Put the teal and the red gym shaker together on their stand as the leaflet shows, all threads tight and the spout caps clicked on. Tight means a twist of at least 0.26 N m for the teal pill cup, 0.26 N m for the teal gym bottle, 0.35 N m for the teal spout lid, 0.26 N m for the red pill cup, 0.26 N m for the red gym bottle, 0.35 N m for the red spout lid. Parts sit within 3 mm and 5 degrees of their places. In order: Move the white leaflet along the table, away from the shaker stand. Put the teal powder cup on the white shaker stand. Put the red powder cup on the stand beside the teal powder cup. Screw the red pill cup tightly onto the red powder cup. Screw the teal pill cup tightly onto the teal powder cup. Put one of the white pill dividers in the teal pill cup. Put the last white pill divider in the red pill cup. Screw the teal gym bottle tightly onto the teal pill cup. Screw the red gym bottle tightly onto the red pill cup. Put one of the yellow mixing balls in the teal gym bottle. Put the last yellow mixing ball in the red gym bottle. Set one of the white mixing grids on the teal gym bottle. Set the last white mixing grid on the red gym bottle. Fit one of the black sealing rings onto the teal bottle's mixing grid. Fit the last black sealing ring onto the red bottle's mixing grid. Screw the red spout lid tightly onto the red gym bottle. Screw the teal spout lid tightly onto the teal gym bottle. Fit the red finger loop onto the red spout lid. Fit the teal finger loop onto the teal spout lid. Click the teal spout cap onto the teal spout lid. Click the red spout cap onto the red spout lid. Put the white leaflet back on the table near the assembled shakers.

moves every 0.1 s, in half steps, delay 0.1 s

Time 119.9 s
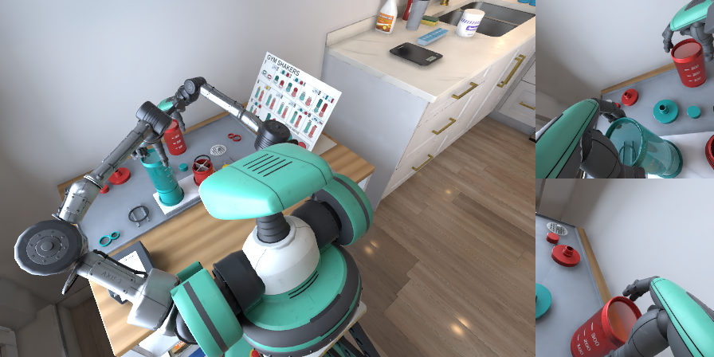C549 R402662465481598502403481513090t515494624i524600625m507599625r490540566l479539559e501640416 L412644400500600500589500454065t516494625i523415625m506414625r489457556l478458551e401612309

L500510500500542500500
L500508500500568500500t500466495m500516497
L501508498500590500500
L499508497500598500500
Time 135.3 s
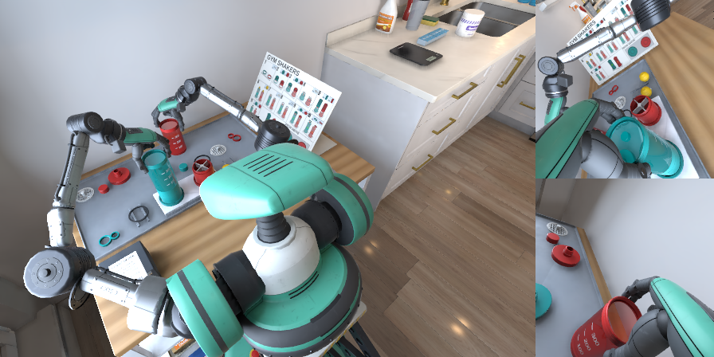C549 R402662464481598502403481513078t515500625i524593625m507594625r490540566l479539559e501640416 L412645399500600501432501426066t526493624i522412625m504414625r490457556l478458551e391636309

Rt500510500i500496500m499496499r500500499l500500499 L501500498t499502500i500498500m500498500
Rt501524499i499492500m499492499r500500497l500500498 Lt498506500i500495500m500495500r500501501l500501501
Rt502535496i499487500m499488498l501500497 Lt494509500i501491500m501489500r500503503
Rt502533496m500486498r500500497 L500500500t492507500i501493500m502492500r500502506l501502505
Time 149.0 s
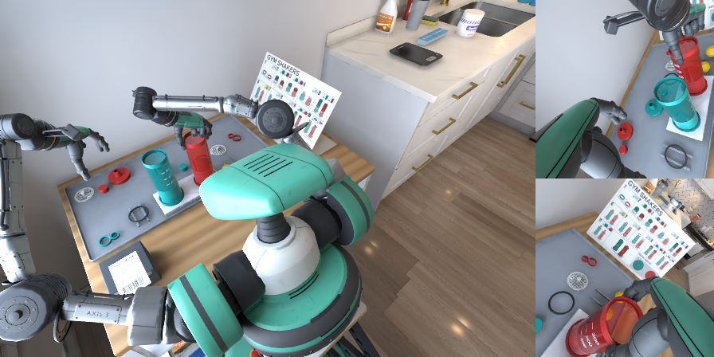C549 R438643420500600500573500568065t516506624i524586625m506586625r490543556l478542551e503603393 L384625379500600500496500400086t516504624i523403625m506403625r490460566l479461559e391629290

R502496501t499499500i500501500m500501500
R501494498t499499500m500501500
Rt499499500i500502500m500502500
R500498500500496500500t500499500i500502500m500502500
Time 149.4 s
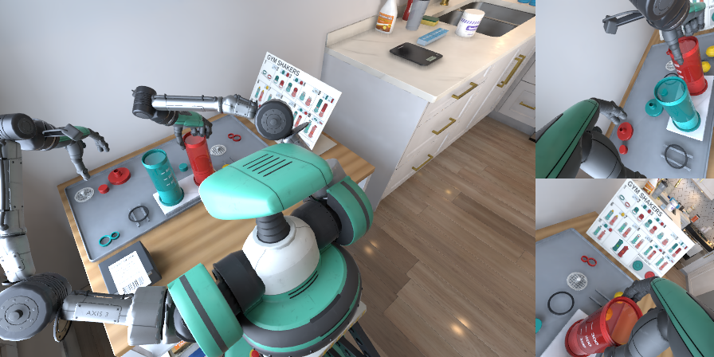C549 R438643421500600500573500568068t516504624i524587626m506588625r490543556l478542551e503602391 L384625379500600500496500400086t516504624i523403625m506403625r490460566l479461559e391629290

R502498501500480500500t500495500i500506500m500506500r500499502l500499501
R502500501500456500500t500492500i500508500m500508500r500500504l500499504e537488531
R502500501500430500500t499495500r500499503l500499503
R502500501498410499500r500498506l501499505e577490561
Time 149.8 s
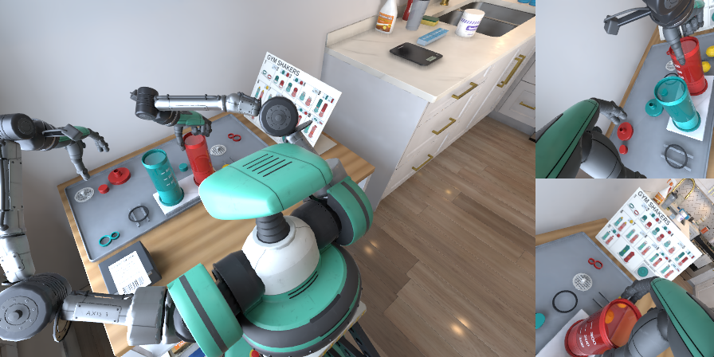C549 R438642420500600500561500579080t516498624i524594626m506594625r490542558l478541552e507600394 L384625379500600500496500400086t516504624i523403625m506403625r490460566l479461559e391629290

R501500498498400499500r500499504e584504572
R501500498499398502500r500500504l500500503e582522578
R501500498499398502500r500500502l500500502
R500500500497398501500r500500502e570550572
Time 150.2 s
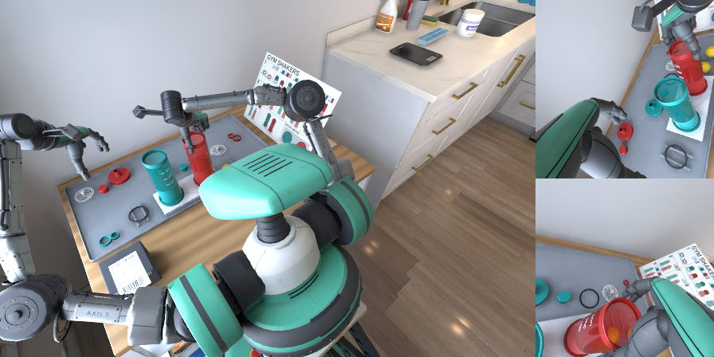C549 R438642420501600500493500600085t515496624i524596626m506597625r490541563l478540557e524601408 L384625379500600500496500400086t516504624i523403625m506403625r490460566l479461559e391629290

R500500500497400501500l501500501
R500502500497400501500r500500502l501500501
R500502500498398499500
R500502500497398501500l500499501e527554535
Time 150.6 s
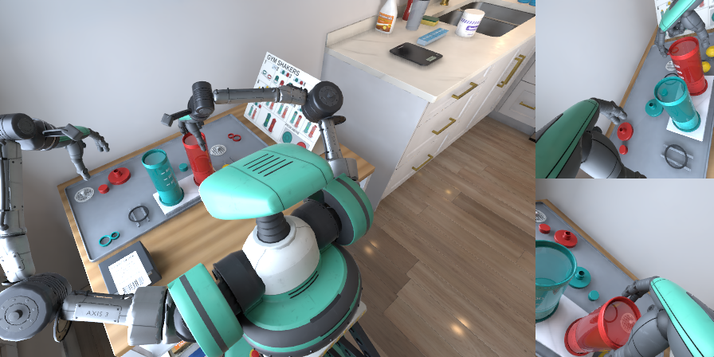C549 R438642420500600501426500567085t515497624i524596626m506597625r490541565l479540559e538612422 L384625379500600500496500400086t516504624i523403625m506403625r490460566l479461559e391629290

R500502500496398499500
R500500500496398499500
R500502500496398499500
R500502500496398499500e451538506
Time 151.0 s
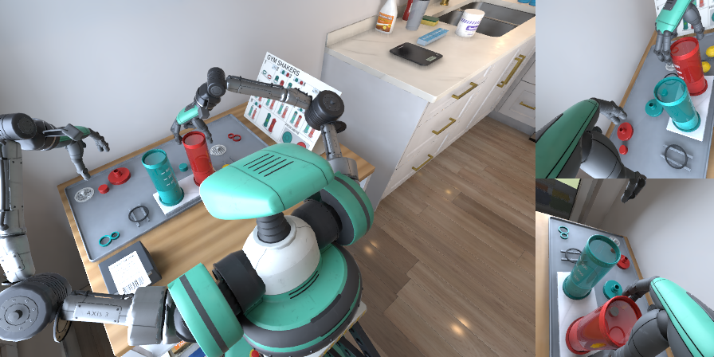C549 R439642420500600501400500497085t515497624i524597626m506597625r490541566l478539560e540624428 L384625379500600500496500400086t516504624i523403625m506403625r490460566l479461559e391628290

R498502499498398499500
R498500499498398499500e417512481
R499500497498398499500
R499500497498400499500e395490452
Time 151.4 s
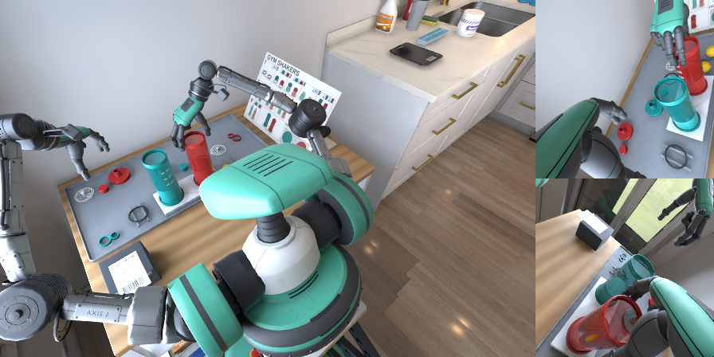C549 R439642421500600501423501436085t515497624i524597626m506597625r490541566l478539560e527630427 L384625380500600500496500400086t516504624i523403625m506403625r490460566l479461559e391629290

R499500497498418499500
R499498497499442497500
R501500498501468496500e461482465
hold
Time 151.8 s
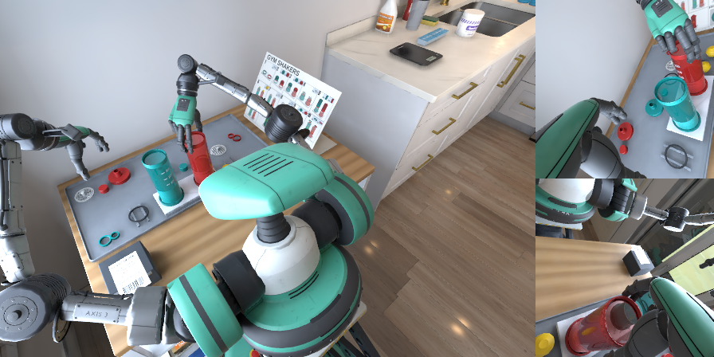C549 R438642421499600500483500401085t515497624i524597626m506597625r490541566l478539560e508628418 L384625379500600500496500400086t516504624i523403625m506403625r490460566l479461559e391628290

hold
hold
hold
hold
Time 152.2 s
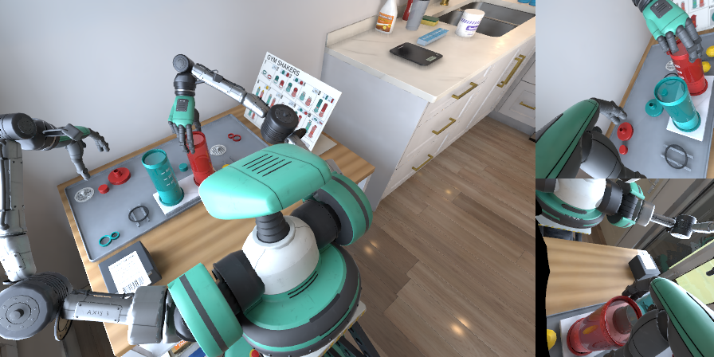C549 R438642421500600500488500401085t515497624i524597626m506597625r490541566l478539560e507626416 L384625380500600500496500400086t516504624i523403625m506403625r490460566l479461559e391629290

R500502500
hold
R501500498
hold
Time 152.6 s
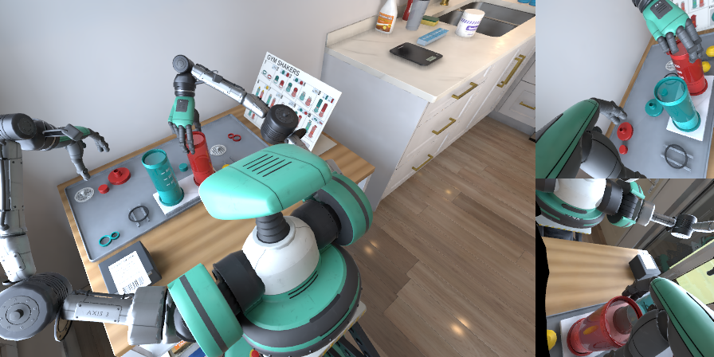C549 R438643421500600500488500401085t515497624i524597626m506597625r490541566l478539560e507626416 L384625380500600500496500400086t516504624i523403625m506403625r490460566l479461559e391629290

hold
hold
Rt500506500i500495500m500494500
Rt500511500i500489500m500489500
Rt500511500i500489500m500488500
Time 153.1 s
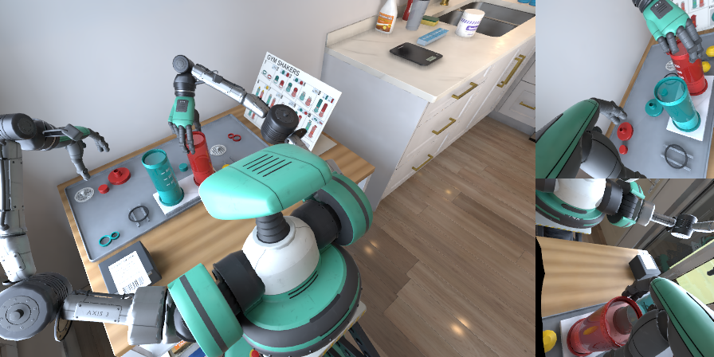C549 R438643420500600500488500401083t515498624i524595626m506596625r490541566l478539560e507626416 L384625379500600500496500400086t516504624i523403625m506403625r490460566l479461559e391629290

Rt500511500i500489500m500489500
Rt500506500i499499500m500498500r500500499l501500499
R500504500t501520499i499495500m500494499r500500497l501501498
R500510500t502532497i498489500m500488498l501500497
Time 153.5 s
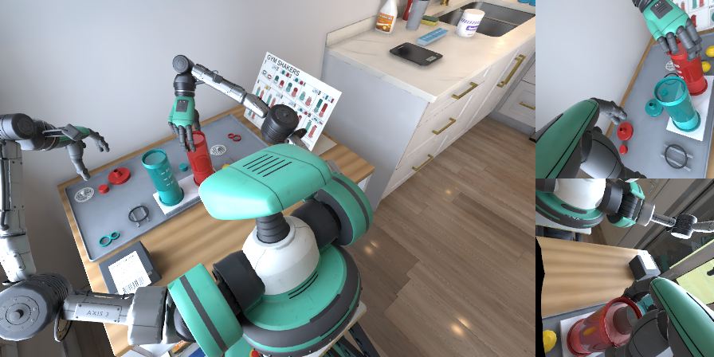C549 R438643420500600500488500401067t515505624i524587626m506588626r490541566l479539559e507626416 L384625379500600500496500400086t516504624i523403625m506403625r490460566l479461559e391629290

R500514500i499486500m500485498r500500497l501500497
R500516500t502533495i499482499m500481497r500500497l501500497
R499518502r500500497
Rm500482497r500500497l500500498
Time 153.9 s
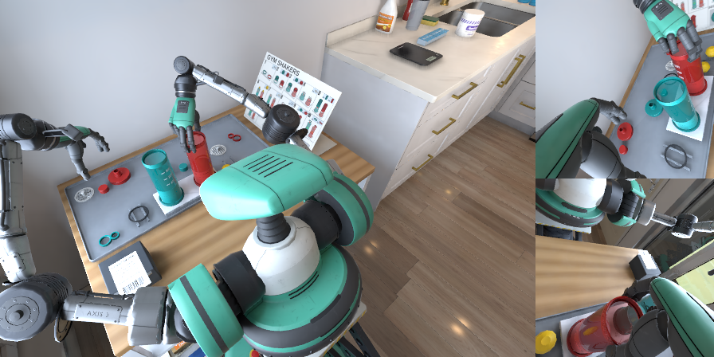C549 R439643420500600500488500401065t515507625i524587626m506587625r490540562l479539556e508627417 L384625379500600500496500400086t516504624i523403625m506403625r490460566l479461559e391629290

R498518503i498484499r500500497l500500498
R498522503
R498526503r500501497l500501498
R498526503500512500500
R497524505501532498500
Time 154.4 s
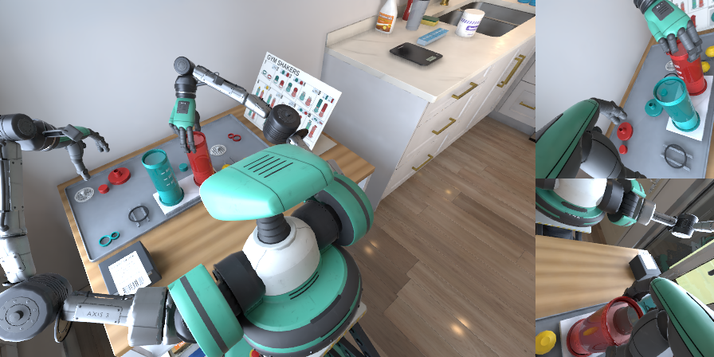C549 R439644420499600501486501401065t514506624i524585625m506586625r490541558l479540552e508627417 L384625379500600500496500400086t516504624i523403625m506403625r490460566l479461559e391629290

R497522505499558497500
R497520505498584499500m500484498r500501499l500501499
R499520504500598500500
R499522504500602500500
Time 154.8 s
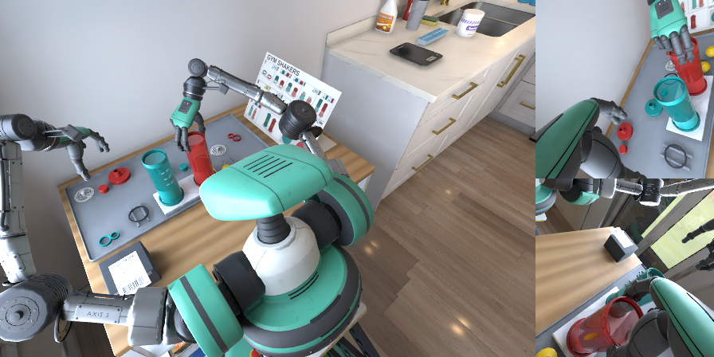C549 R438643420500600501441501419065t513506624i524585625m507586625r490542557l478541551e521628425 L384625379500600500496500400086t516504624i523403625m506403625r490460566l479461559e391629290

R499522504500604500500r499501499l500501500
R499522504499604497500
R499522504499602497500
R501522503501602498500
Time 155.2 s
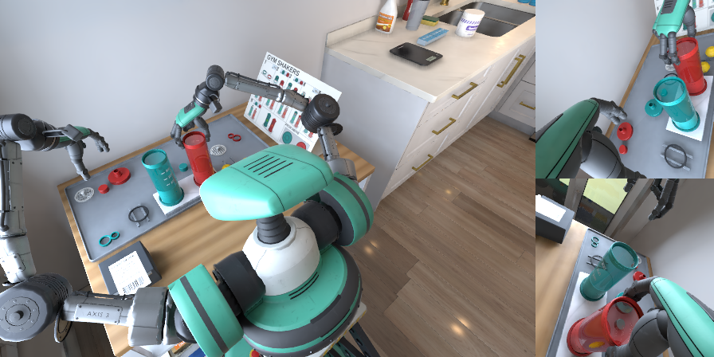C549 R438643420500600500402500482065t513506624i524586625m507587625r490543556l478542551e538626429 L384625379500600500496500400086t516504624i523403625m506403625r490460566l479461559e391629290

R501524503501604498500
R502524504501604498500
R502524504501602498500
R499524504501602498500
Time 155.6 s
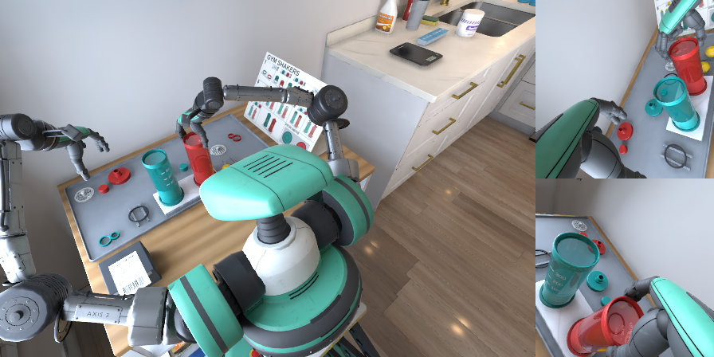C549 R438643420499600500416499555065t513507624i524586625m507587625r489543556l478542551e541616424 L384625379500600500496500400086t516504624i523403625m506403625r490460566l479461559e391629290

R499522504499602497500
R502524504501590496500
R501524503502576497500
R501522503502562497500
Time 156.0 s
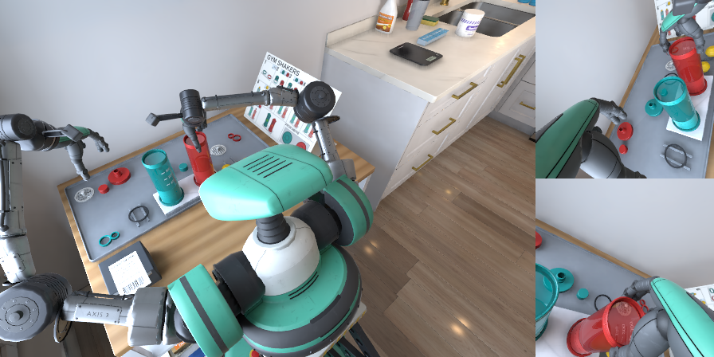C549 R438644420499600500469499595064t509507624i525586625m508588625r489543556l478542551e530608417 L384625379500600500496500400086t516504624i523403625m506403625r490460566l479461559e391629290

R503522502499548497500
R503524502499530497500
hold
hold
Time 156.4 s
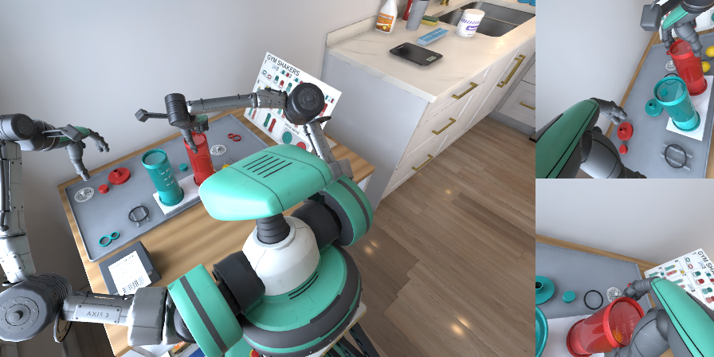C549 R438644420499600501497499600064t507508624i525585625m508588625r489543556l478542551e523606412 L384625379500600500496500400086t516504624i523403625m506403625r490460566l479461559e391629290

hold
hold
R501504503498502499500t505518499i498492500m499490499
R501506503497504498500t500502500i500499500m500499500
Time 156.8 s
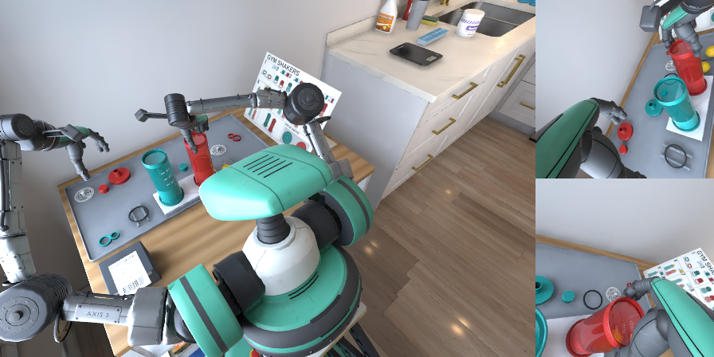C549 R438644420499600501497499600064t507508624i525585625m508588625r489543556l478542551e522606412 L384625379500600500496500400086t516504624i523403625m506403625r490460566l479461559e391629290

R502504501t500499500i500501500m500501500
R503500499t499499500i500502500m500502500
Rt500499500i500502500m500502500
R501500498t500499500i500503500m500502500
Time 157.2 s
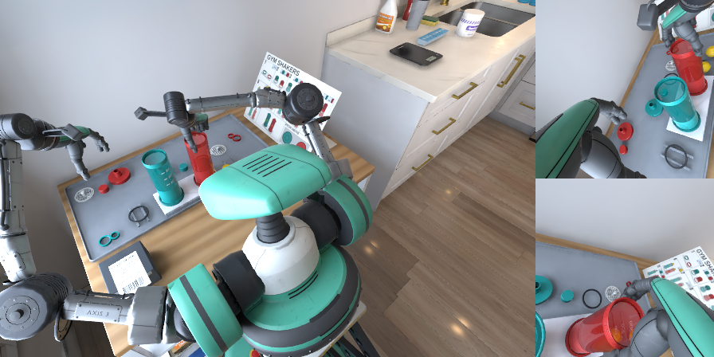C549 R438643420500600500498500600069t507505623i526588626m508590625r489543556l478542551e522606412 L384625379500600500496500400086t516504624i523403625m506403625r490460566l479461559e391629290

Rt503493500i499507500m500507500r500498502l500499501
R500500500t505492501i499508500m499507500r500498506l501498505
Rt506494501i499506500m499504500r500500505l500499503
Rt505498501m499501500r500500503l501499505
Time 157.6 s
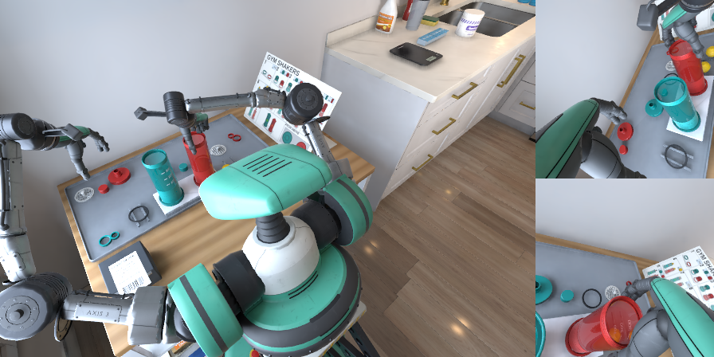C549 R438643420500600500499500600084t510498624i525595626m508597625r490541560l478540554e522606412 L384625379500600500496500400086t516504624i523403625m506403625r490460566l479461559e391629290

Rt503500500i499501500m499500500r500500502l501499504
R500498500t502500500
R500488500r500500502l500499502
R500474500r500500502
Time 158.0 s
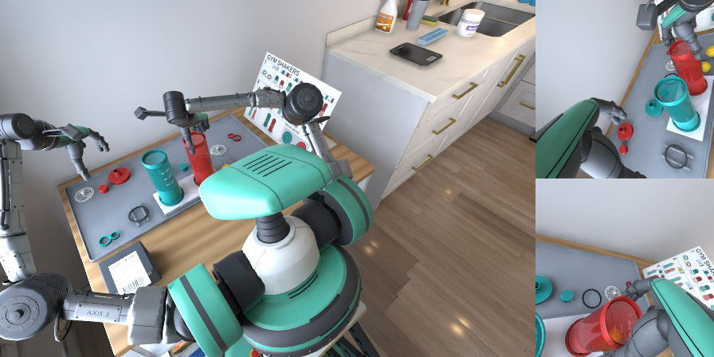C549 R438643420500600500499500600085t514497624i524597626m506597625r490541563l479539558e522606412 L384625379500600500496500400086t516504624i523403625m506403625r490460566l479461559e391629290

R501462498r500500502l500500501
R501456498r500500502
R500464500
R500476500
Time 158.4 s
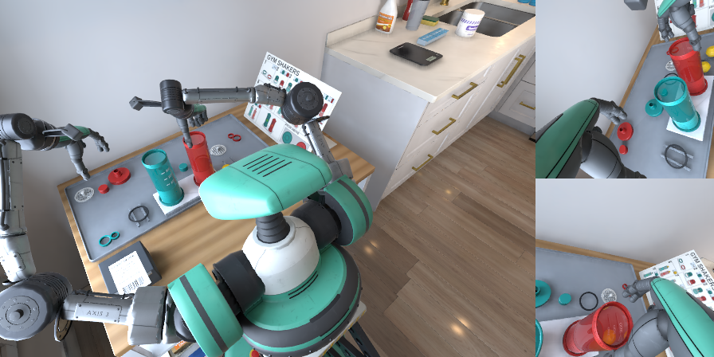C549 R438635420500600500499500600085t515497624i524597626m506597625r490541565l478539559e521604410 L384625379500600500496500400086t516504624i523403625m506403625r490460566l479461559e391629290

R500488500
hold
hold
hold
R511500505501498498500t500505500i500495500m500494500
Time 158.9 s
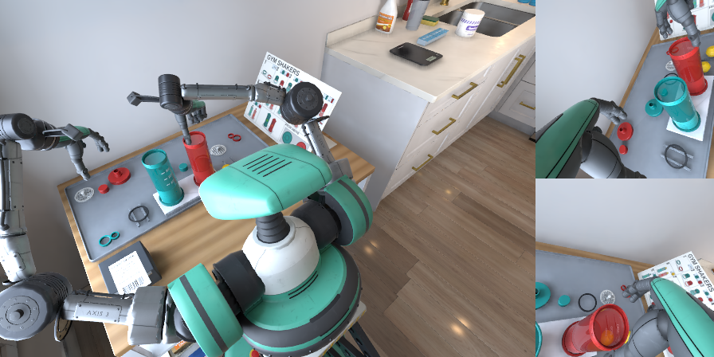C549 R438632420500600500498500600085t515497624i524597626m506597625r490541566l478539559e521604409 L384625379500600500496500400086t516504624i523403625m506403625r490460566l479461559e391629290

R523498508500496500500t500511500i500489500m500488500e528494509
R542498516500488500500t500511500i500489500m500488500
R559500522500480500500t500504500i500499500m500498500
R567514525500472500500t501514500i500494500m500494500r500500498l501500498
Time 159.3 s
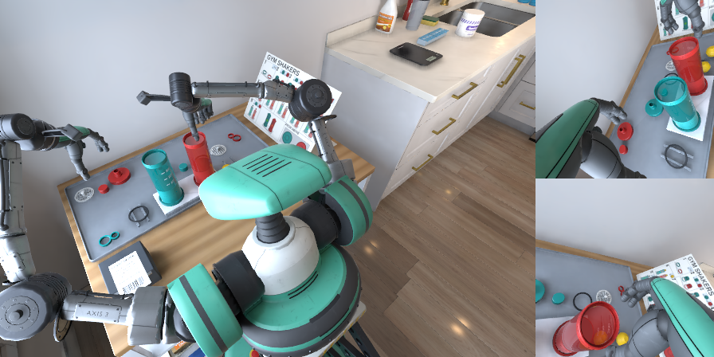C549 R443632422500600500494500600066t515506625i524587626m506587625r490541566l478539559e527603411 L384625379500600500496500400086t516504624i523403625m506403625r490460566l479461559e391629290

R563528525500470500500t500499500i500500499m500499500r500499500l501500500
R552548520498468499500t500510500i500493500m500493500r500500499l501500499e579534536
R538566515498468499500t500496500i500499500m500501500r500500502l500500501e568538531
R523584508498468499500i500499500r500500501e557546530
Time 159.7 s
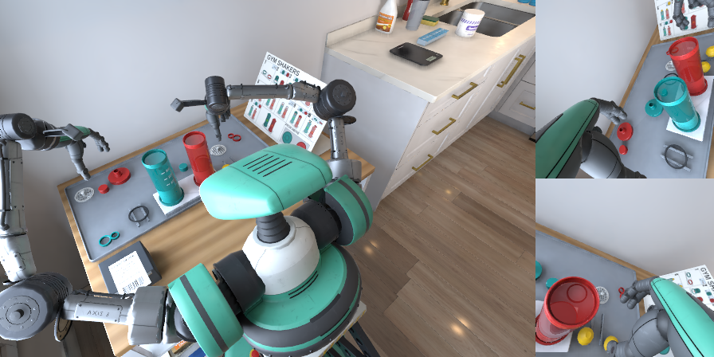C549 R456638427500600501472499596057t515512625i524585625m506583625r490540565l479539559e545609420 L384625380500600500496500400086t516504624i523403625m506403625r490460566l479461559e391629290

R514594504498468499500i500502500e546550528
R508598503498470499500e537550524
R504596501500472500500e530546520
R503584499500478500500e525540517
